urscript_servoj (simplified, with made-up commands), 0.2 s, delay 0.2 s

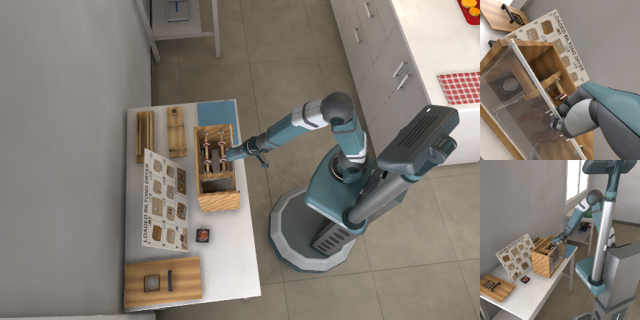R joints -24 18 135 -15 -26, 486 185 1031, 22 -19 -96, 71 70 3, 0, tips 15 40 124, 21 52 125, 4 51 125. Torso joints 736. Base. Camera 137 694 2426, 21 -34 -92, -84 -55 1
servoj([-0.4117, 0.3196, 2.3500, -0.2555, -0.4596])
rq_move(255)
set_thumb([0.015, 0.040, 0.124])
set_index([0.021, 0.052, 0.125])
set_middle([0.004, 0.051, 0.125])
set_torso([0.736])
set_base([0.000, 0.000, 0.0000])

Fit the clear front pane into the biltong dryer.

servoj([-0.4112, 0.3321, 2.3507, -0.2681, -0.4583])
set_thumb([0.017, 0.083, 0.097])
set_index([0.019, 0.025, 0.108])
set_middle([0.006, 0.031, 0.111])
set_base([0.000, 0.000, -0.0002])
